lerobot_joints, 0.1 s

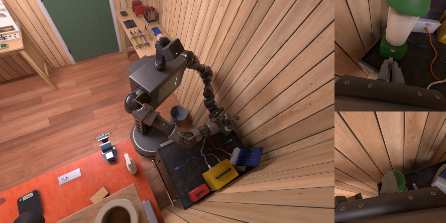R joints 74 -6 -83 68 -33 -23 -97, 626 233 187, 44 70 -57, 84 -54 0, 0. L joints 21 43 -53 117 1 -62 -120, 550 244 44, 78 -7 -62, -9 -100 0, 12. Torso joints 920. Base. Camera 470 -560 1280, -23 42 -88, 77 63 9
{"right_j1.pos": 73.7, "right_j2.pos": -5.6, "right_j3.pos": -82.7, "right_j4.pos": 68.4, "right_j5.pos": -32.9, "right_j6.pos": -22.9, "right_j7.pos": -96.8, "right_grip.pos": 0, "left_j1.pos": 21.5, "left_j2.pos": 43.4, "left_j3.pos": -52.7, "left_j4.pos": 116.6, "left_j5.pos": 0.7, "left_j6.pos": -61.9, "left_j7.pos": -120.2, "left_grip.pos": 11, "t1.pos": 920.3, "forward.pos": 0.0, "left.pos": 0.0, "turn_left.pos": 0.0}

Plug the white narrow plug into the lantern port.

{"right_j1.pos": 73.0, "right_j2.pos": -5.6, "right_j3.pos": -83.3, "right_j4.pos": 67.5, "right_j5.pos": -31.7, "right_j6.pos": -22.1, "right_j7.pos": -97.9, "right_grip.pos": 0, "left_j1.pos": 21.5, "left_j2.pos": 43.4, "left_j3.pos": -52.8, "left_j4.pos": 116.6, "left_j5.pos": 0.9, "left_j6.pos": -62.0, "left_j7.pos": -120.3, "left_grip.pos": 0, "t1.pos": 920.3, "forward.pos": 0.0, "left.pos": 0.0, "turn_left.pos": 0.0}
